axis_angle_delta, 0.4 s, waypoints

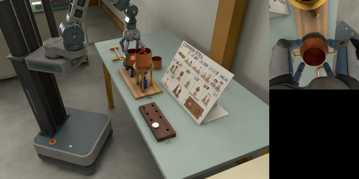R 471 182 888, -1 0 -100, -98 20 0, 101, tips 0 -59 157, 61 0 158, 0 61 158, -61 0 158. Base. Camera 889 -1000 1534, -27 75 -60, 95 30 -4

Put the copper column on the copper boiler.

position: 4.6 4.2 4.4; rotation: -0.04 -0.09 -0.99 2.1; gripper: 8.6; thumb: 0.0 0.6 0.0; index: -0.9 0.0 0.0; middle: 0.0 -1.0 0.0; ring: 0.9 0.0 0.0
base: 0.0 0.0 0.0
